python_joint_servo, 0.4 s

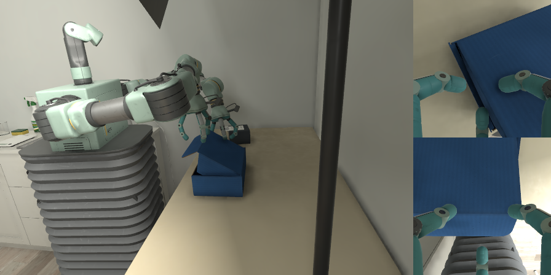R joints 98 17 -80 109 141 -124 -98, 426 -23 984, 6 -1 -100, -58 -81 -3, 78, tips 0 -47 147, 41 24 146, -41 24 147. L joints 100 46 -104 109 -103 67 -45, 517 147 900, 19 -38 -91, 0 -92 38, 46, tips 0 32 132, 27 -15 132, -27 -15 133. Torso joints 290. Base. Camera 550 -901 1273, -10 94 -32, 99 8 -9
right.servo_j([1.714, 0.301, -1.393, 1.903, 2.464, -2.168, -1.713])
right.gripper.move(0.078)
right.move_thumb(0.000, -0.047, 0.147)
right.move_index(0.041, 0.024, 0.146)
right.move_middle(-0.041, 0.024, 0.147)
left.servo_j([1.742, 0.811, -1.807, 1.901, -1.797, 1.167, -0.789])
left.gripper.move(0.046)
left.move_thumb(0.000, 0.032, 0.132)
left.move_index(0.027, -0.015, 0.132)
left.move_middle(-0.027, -0.015, 0.133)
torso.move(0.290)
base.move(0.000, 0.000, 0.000)

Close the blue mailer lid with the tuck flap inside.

right.servo_j([1.639, 0.222, -1.406, 1.853, 2.368, -2.150, -1.700])
right.move_index(0.040, 0.024, 0.146)
right.move_middle(-0.041, 0.024, 0.146)
left.servo_j([1.761, 0.792, -1.791, 1.802, -1.733, 1.198, -0.876])
left.move_thumb(0.000, 0.031, 0.132)
left.move_middle(-0.027, -0.015, 0.132)
base.move(0.000, 0.000, 0.001)
